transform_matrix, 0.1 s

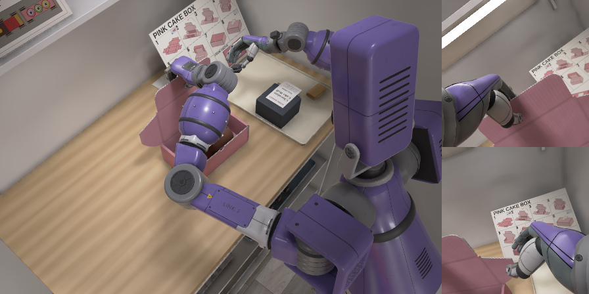R 655 -203 225, 23 73 -64, 95 -30 0, 36, tips 15 21 124, 21 72 125, 4 72 125, -12 73 121. L 667 11 288, 41 0 -91, -91 -1 -41, 16, tips 15 -30 124, 21 -61 125, 4 -61 125, -12 -63 121. Base. Camera -63 572 1178, 43 -42 -80, -72 -70 -2
right matrix: 0.192 0.953 0.233 0.655 0.614 -0.302 0.729 -0.203 0.765 0.003 -0.644 0.225; gripper: 0.036; thumb: 0.015 0.021 0.124; index: 0.021 0.072 0.125; middle: 0.004 0.072 0.125; ring: -0.012 0.073 0.121
left matrix: 0.005 -0.913 0.407 0.667 -1.000 -0.005 0.001 0.011 0.001 -0.407 -0.913 0.288; gripper: 0.016; thumb: 0.015 -0.030 0.124; index: 0.021 -0.061 0.125; middle: 0.004 -0.061 0.125; ring: -0.012 -0.063 0.121
base: 0.000 0.000 0.000

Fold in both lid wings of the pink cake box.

left matrix: 0.005 -0.913 0.407 0.667 -1.000 -0.005 0.001 0.011 0.001 -0.407 -0.913 0.289; gripper: 0.008; thumb: 0.015 -0.034 0.124; index: 0.021 -0.056 0.125; middle: 0.004 -0.056 0.125; ring: -0.012 -0.059 0.121
